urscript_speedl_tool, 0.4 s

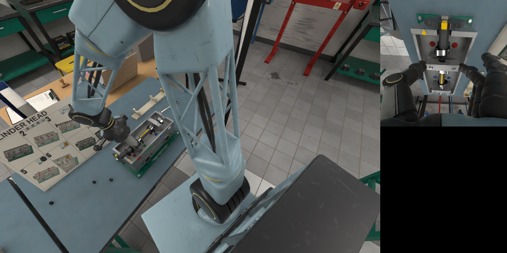R -272 630 397, 15 97 19, -82 2 57, 72, tips 0 -52 176, 30 95 176, 0 44 176, -30 102 174. Base. Camera 780, 0 79 61, 100 0 0

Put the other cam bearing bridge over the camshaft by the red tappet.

speedl(in_tool([0.005, 0.001, 0.021, 0.00, 0.00, 0.00]), a=5)
rq_move(158)
set_thumb([0.000, 0.000, 0.000])
set_index([0.000, -0.003, 0.000])
set_middle([0.000, 0.003, 0.002])
set_ring([0.000, 0.000, 0.000])
set_base([0.000, 0.000, 0.000])
